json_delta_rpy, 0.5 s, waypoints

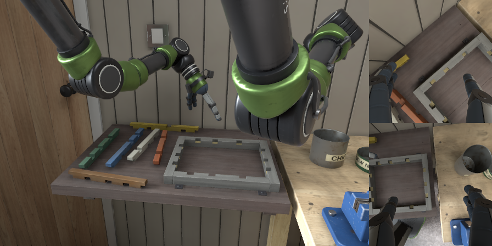R 649 -84 212, 26 19 -95, 56 -83 -1, 126, tips 0 -75 146, 12 74 147, -12 74 147. L 677 227 130, 35 -4 -93, -20 -98 -3, 126, tips 0 75 145, 12 -74 147, -12 -74 147. Base. Camera -79 -365 464, 69 63 -37, 67 -74 -1

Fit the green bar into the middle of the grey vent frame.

{"right": {"position": {"x": 4.7, "y": -19.5, "z": -0.2}, "rotation": {"roll": 0.0, "pitch": 0.1, "yaw": -2.1}}, "left": {"position": {"x": -12.1, "y": 10.0, "z": 4.4}, "rotation": {"roll": 0.2, "pitch": -2.5, "yaw": 2.1}, "grip": 0.85, "thumb": {"thumb_x": 0.0, "thumb_y": -13.2, "thumb_z": 0.2}, "index": {"index_x": 0.0, "index_y": 13.3, "index_z": 0.2}, "middle": {"middle_x": 0.0, "middle_y": 13.3, "middle_z": 0.2}}}
